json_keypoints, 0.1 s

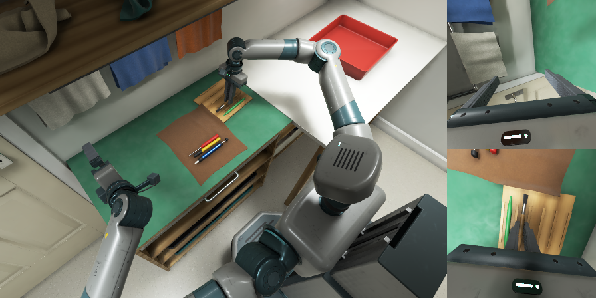R 662 -193 31, -1 14 -99, 100 8 0, 13. L 580 400 250, 91 0 -42, -42 0 -91, 128. Base. Camera 84 365 903, 39 -35 -85, -67 -74 0
{"right": {"points": [662.9, -209.9, 149.3, 645.3, -194.3, 30.5, 678.4, -191.7, 30.6]}, "left": {"points": [471.7, 399.6, 301.2, 549.2, 399.4, 183.4, 611.7, 399.8, 317.6]}, "base": [0.0, 0.0, 0.000]}

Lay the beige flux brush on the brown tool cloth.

{"right": {"points": [658.3, -203.4, 177.4, 642.3, -187.5, 58.6, 672.8, -185.2, 58.7]}, "left": {"points": [471.2, 399.8, 301.4, 548.8, 399.6, 183.7, 611.2, 400.1, 317.9]}, "base": [0.2, 0.1, 0.000]}
